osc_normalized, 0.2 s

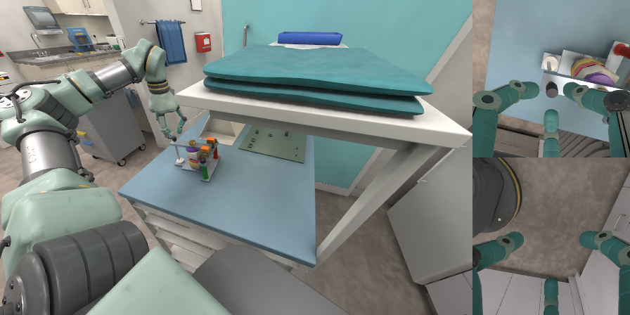R 233 -440 57, 0 0 -100, -3 -100 0, 70, tips 0 -43 147, 38 22 147, -37 21 147. L 390 543 166, 0 0 -100, 90 -43 0, 32, tips 0 24 146, 21 -12 146, -20 -12 146. Base. Head 34 40. Camera 93 48 482, 63 43 -65, 56 -83 0

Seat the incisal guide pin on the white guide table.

[0.000, 0.000, 0.000, 0.000, 0.000, 0.000, 0.01, 0.000, 0.000, 0.000, 0.000, 0.000, 0.000, 0.000, 0.000, 0.000, 0.001, 0.004, -0.080, 0.000, 0.000, 0.000, 0.62, 0.000, 0.000, 0.000, 0.000, 0.000, 0.000, 0.000, 0.000, 0.000, 0.000, 0.000, 0.000, 0.000, 0.000]
